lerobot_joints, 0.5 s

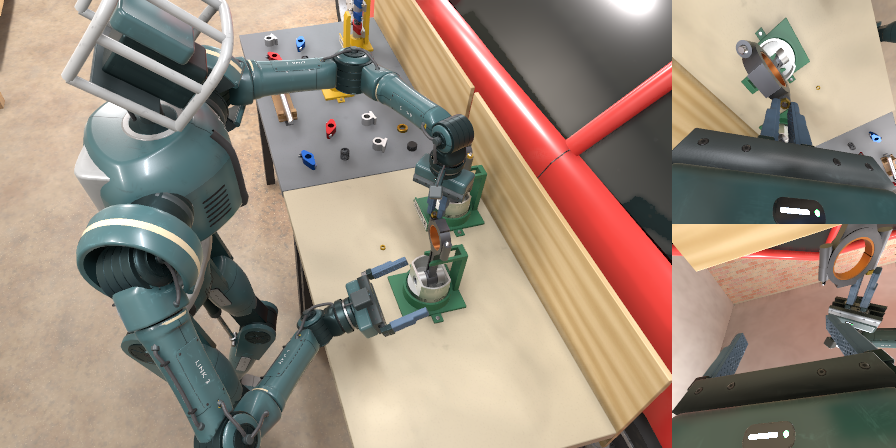R joints 33 37 -82 104 -85 -62 122, 487 -70 236, 88 30 37, -33 94 2, 110. L joints 85 25 -81 78 -96 96 -67, 537 119 259, -1 -1 -100, -87 48 0, 12. Torso joints 468. Base. Camera 392 -715 1170, -5 65 -76, 100 9 0
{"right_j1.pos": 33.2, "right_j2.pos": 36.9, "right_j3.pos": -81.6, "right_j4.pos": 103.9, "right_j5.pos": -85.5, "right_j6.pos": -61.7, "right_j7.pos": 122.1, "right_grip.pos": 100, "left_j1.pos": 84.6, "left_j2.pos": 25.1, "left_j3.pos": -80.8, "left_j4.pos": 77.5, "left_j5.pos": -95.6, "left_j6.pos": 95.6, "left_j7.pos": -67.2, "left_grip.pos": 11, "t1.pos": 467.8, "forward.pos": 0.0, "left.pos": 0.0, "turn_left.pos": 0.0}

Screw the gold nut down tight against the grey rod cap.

{"right_j1.pos": 33.2, "right_j2.pos": 36.9, "right_j3.pos": -81.6, "right_j4.pos": 103.9, "right_j5.pos": -85.5, "right_j6.pos": -61.7, "right_j7.pos": 122.1, "right_grip.pos": 100, "left_j1.pos": 84.0, "left_j2.pos": 25.5, "left_j3.pos": -79.8, "left_j4.pos": 78.5, "left_j5.pos": -96.2, "left_j6.pos": 95.9, "left_j7.pos": -33.8, "left_grip.pos": 25, "t1.pos": 467.8, "forward.pos": -0.1, "left.pos": 0.0, "turn_left.pos": 0.0}
